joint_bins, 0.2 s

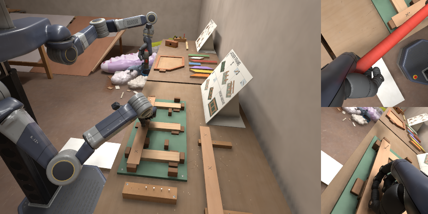R joints 8 50 -44 76 68 -82 -46, 488 70 33, 0 13 -99, 1 99 13, 0, tips 17 40 105, 21 52 107, 6 44 67, -10 42 60, -21 41 54. L joints 71 102 -84 55 110 -114 -5, 379 474 200, -73 -25 -64, -68 10 73, 0, tips 34 -65 102, 21 -42 64, 6 -40 64, -10 -37 60, -22 -34 57. Torso joints 458. Base. Camera 616 -606 573, -7 83 -55, 99 10 3

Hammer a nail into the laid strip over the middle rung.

128 128 128 127 128 128 128 0 128 129 128 128 128 128 128 128 128 128 128 128 128 128 128 128 128 128 128 128 128 128 0 128 128 128 128 128 128 127 128 128 128 128 128 128 128 128 128 128 128 128
